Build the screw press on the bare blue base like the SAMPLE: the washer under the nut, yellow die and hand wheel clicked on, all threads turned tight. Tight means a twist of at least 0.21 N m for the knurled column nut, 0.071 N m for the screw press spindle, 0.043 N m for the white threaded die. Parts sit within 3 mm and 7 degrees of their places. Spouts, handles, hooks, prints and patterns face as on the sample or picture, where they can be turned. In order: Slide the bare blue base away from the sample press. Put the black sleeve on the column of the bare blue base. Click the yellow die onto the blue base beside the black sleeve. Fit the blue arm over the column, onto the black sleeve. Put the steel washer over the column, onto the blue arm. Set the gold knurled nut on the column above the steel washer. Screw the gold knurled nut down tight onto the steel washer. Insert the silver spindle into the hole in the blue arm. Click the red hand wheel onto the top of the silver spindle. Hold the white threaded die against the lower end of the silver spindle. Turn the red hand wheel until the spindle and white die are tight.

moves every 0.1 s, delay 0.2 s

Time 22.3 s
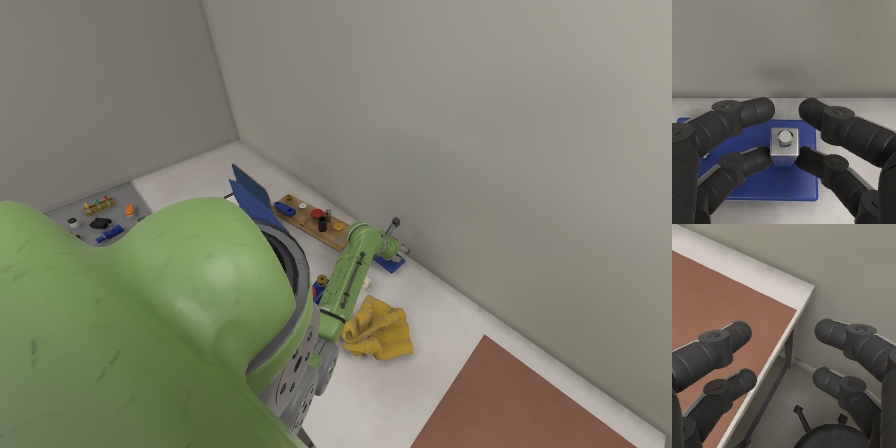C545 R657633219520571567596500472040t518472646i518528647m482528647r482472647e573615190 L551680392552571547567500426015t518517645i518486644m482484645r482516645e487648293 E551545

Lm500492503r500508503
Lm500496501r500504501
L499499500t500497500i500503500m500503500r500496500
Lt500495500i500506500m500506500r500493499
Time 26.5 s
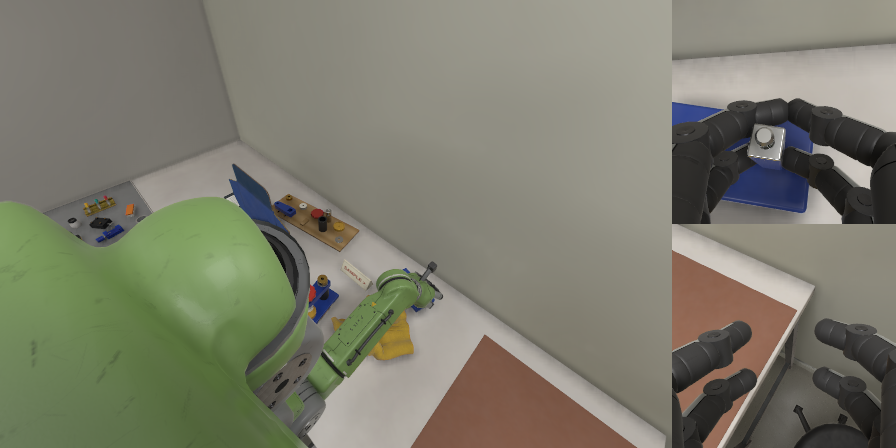C545 R657633219520571567596500472040t518472646i518528647m482528647r482472647e574615190 L571683352554571544562501422000t518507641i518497640m482479648r482505642e480650273 E551545

L520499476499495499500t500492495i500514492m500538481r500480489
L521499476499494499500t500498499i500505498m500530488r500489495
L522500477499494499500t500505501i500496502m500520493r500498499
L523500478499494499500t500509503i500489505m500513496r500505502
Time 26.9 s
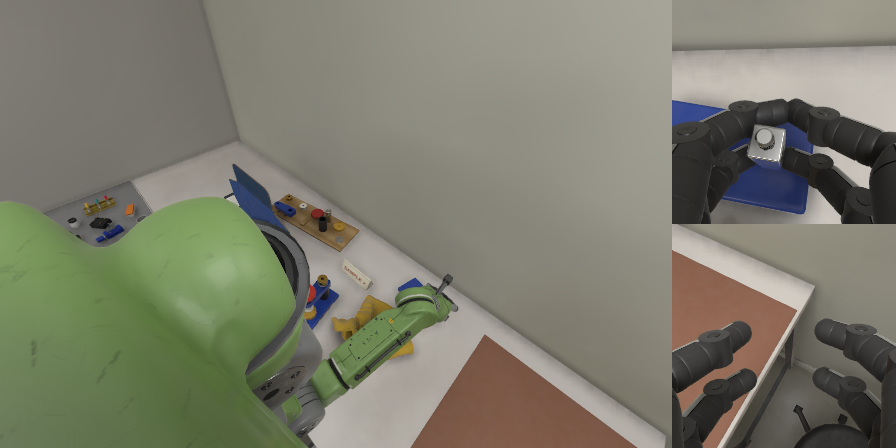C545 R657633219520571567596500472040t518472646i518528647m482528647r482472647e574615190 L578683343551571548567501426000t518508641i518497641m482478648r482505643e481650274 E551545

L523500480499494499500t500508503m500513496r500504502
L521500482499495498500t500496499i500505498m500526491r500492497
L517499484499496498500t500480490i500527483m500543477r500474484
L513499487499497499500t500470482i500540470m500555463r500462471
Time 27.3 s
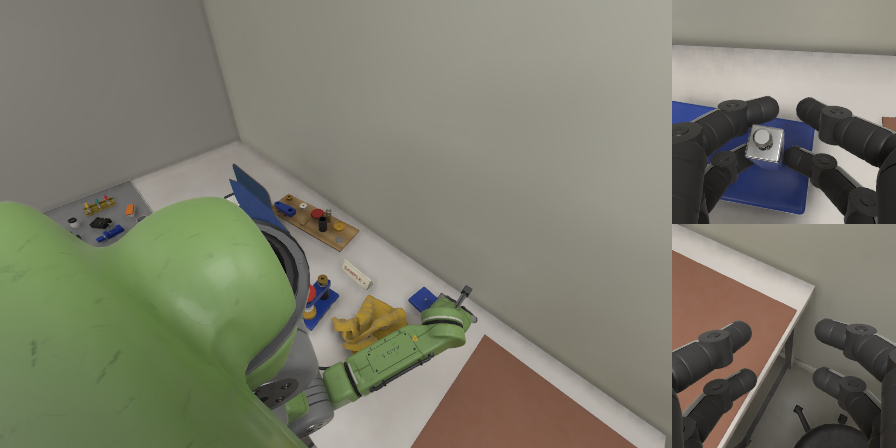C545 R657633219520571567596500472040t518472646i518528647m482528647r482472647e574615190 L587683336547571552574501432010t518515644i518489645m482477648r482507644e486650275 E551545

L510499490499498499500t500478486i500530477m500552464r500464473
Lt500485491i500521486m500546473r500471481
Lt500491495i500513493m500538481r500479488
Lt500498499i500504498m500529488r500487494
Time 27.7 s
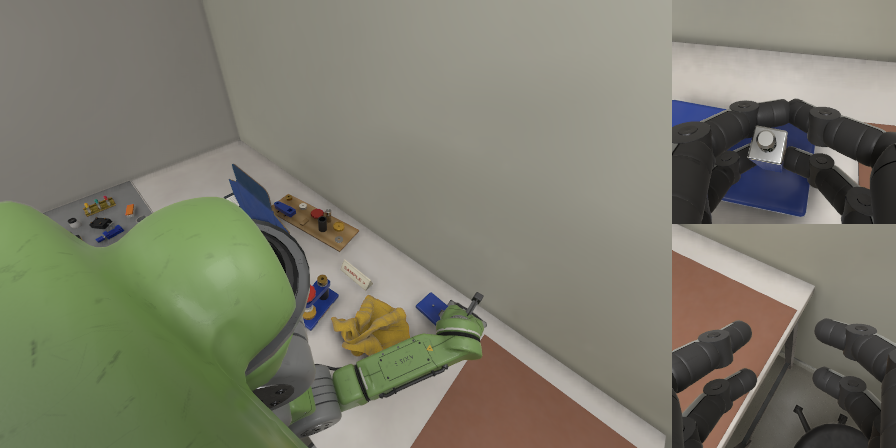C545 R657633219520571567596500472040t518472646i518528647m482528647r482472647e574615190 L590683333545571554576501435000t518507641i518497640m482479648r482506643e489649276 E551545

Lt500505502i500495503m500519494r500496499
Lt500509503i500488505m500511497r500503501
Lt500508503
Lt500496499i500505498m500523491r500490496
